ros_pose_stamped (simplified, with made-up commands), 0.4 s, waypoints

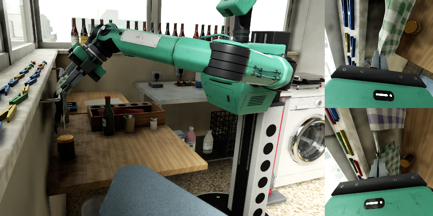R 787 -103 287, 70 -5 -71, -71 4 -70, 3. L 798 104 285, 70 -5 -71, -71 3 -70, 3. Camera 828 925 450, -38 -88 -28, -92 39 3
right_pose: {position: {x: 0.7866, y: -0.1032, z: 0.2875}, orientation: {x: -0.634, y: 0.674, z: -0.278, w: 0.260}}
right_gripper: {position: 0.0028}
left_pose: {position: {x: 0.7976, y: 0.1038, z: 0.2854}, orientation: {x: -0.636, y: 0.671, z: -0.279, w: 0.259}}
left_gripper: {position: 0.0026}

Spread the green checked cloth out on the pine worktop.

right_pose: {position: {x: 0.7685, y: -0.1028, z: 0.3300}, orientation: {x: -0.641, y: 0.682, z: -0.256, w: 0.241}}
right_gripper: {position: 0.0050}
left_pose: {position: {x: 0.7778, y: 0.1062, z: 0.3300}, orientation: {x: -0.643, y: 0.679, z: -0.259, w: 0.241}}
left_gripper: {position: 0.0048}
